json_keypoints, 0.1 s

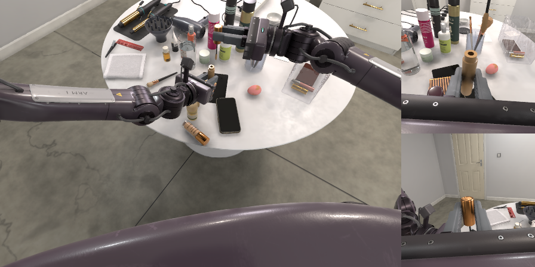R 597 -150 1080, 41 91 0, 91 -41 0, 20. L 601 -136 924, 66 -67 -34, -71 -71 0, 19. Camera 123 -14 1401, 50 -9 -86, -18 -98 0
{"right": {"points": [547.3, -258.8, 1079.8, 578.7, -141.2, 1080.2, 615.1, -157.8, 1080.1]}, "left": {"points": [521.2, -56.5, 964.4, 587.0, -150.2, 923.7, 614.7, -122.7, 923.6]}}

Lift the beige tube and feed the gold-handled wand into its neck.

{"right": {"points": [549.8, -251.9, 1070.2, 584.3, -135.7, 1069.8, 615.3, -149.9, 1069.7]}, "left": {"points": [521.1, -56.6, 964.4, 588.9, -148.3, 923.7, 612.5, -124.8, 923.6]}}
